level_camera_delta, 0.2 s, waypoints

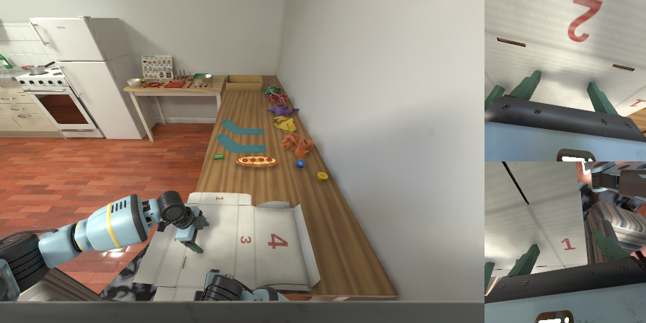R -105 621 90, -31 94 14, -7 12 -99, 106. L -150 621 277, 30 95 -1, 5 0 100, 91. Base. Head 0 41. Camera 638, 0 66 75, 100 0 0

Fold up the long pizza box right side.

R501500510500500500500 L499512501501500501499 B500500500 E500501
